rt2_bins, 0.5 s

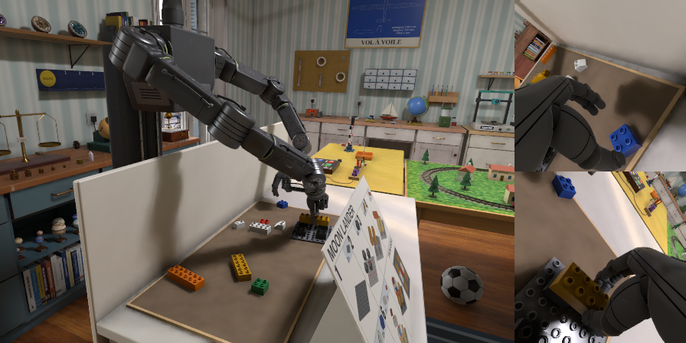R 516 85 52, 12 1 -99, -3 100 0, 25, tips 12 19 104, 19 57 105, 6 58 104, -8 36 48, -18 35 43. L 363 237 72, 0 0 -100, 41 91 0, 56, tips 12 -5 104, 20 -73 105, 6 -73 105, -9 -33 56, -18 -33 50. Base. Camera 643 -920 481, -30 91 -27, 95 32 3

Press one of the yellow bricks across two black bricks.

0 128 128 124 128 128 128 221 128 128 128 128 128 128 128 128 128 128 128 128 128 128 128 128 128 128 128 128 128 77 128 128 128 128 128 128 128 128 128 128 128 128 128 128 128 128 128 128
